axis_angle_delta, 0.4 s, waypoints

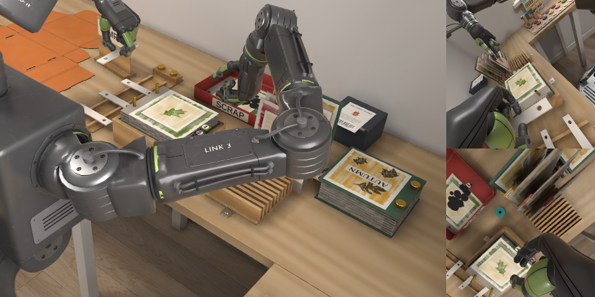R 486 -130 992, -8 87 -49, 7 -48 -87, 20, tips 15 30 124, 23 64 125, 7 65 126, -10 40 66, -22 39 59. L 466 161 965, 1 -1 -100, 1 100 -1, 9, tips 18 -30 107, 18 -62 108, 7 -45 63, -10 -43 56, -22 -42 51. Base. Camera -381 -716 1632, 66 43 -62, 59 -80 7

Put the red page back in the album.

right position: 1.0 -3.9 3.8; rotation: -0.45 -0.48 0.75 29.8; gripper: 2.0; thumb: 0.0 0.0 0.0; index: 0.0 0.0 0.0; middle: 0.0 0.0 0.0; ring: 0.0 0.0 0.0; little: 0.1 0.0 0.0
left position: 0.0 0.0 0.1; rotation: -0.02 -0.99 0.12 0.1; gripper: 0.0; thumb: -0.1 -0.6 -0.4; index: 0.1 0.7 -0.3; middle: 0.0 0.0 0.0; ring: 0.0 0.1 0.0; little: 0.0 0.0 0.0
base: 0.0 0.0 0.0
